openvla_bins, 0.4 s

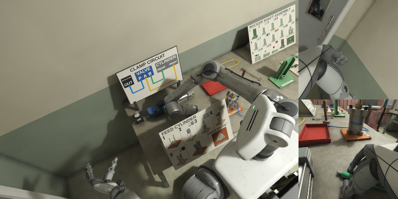R 307 66 1317, 24 7 97, 97 5 -25, 10, tips 17 32 122, 18 69 124, 7 47 80, -11 44 72. L -204 275 787, -16 -57 81, 96 -29 -1, 104, tips 9 10 133, 25 -112 135, 6 -113 135, -11 -113 131. Base. Camera 1990, -17 -55 -82

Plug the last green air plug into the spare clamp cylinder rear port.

128 128 128 128 128 128 2 128 131 128 129 124 128 128 128 128 128 128 128 128 128 128 128 128 128 255 128 128 128 128 128 128 128 128 128 128 128 128 128 128 128
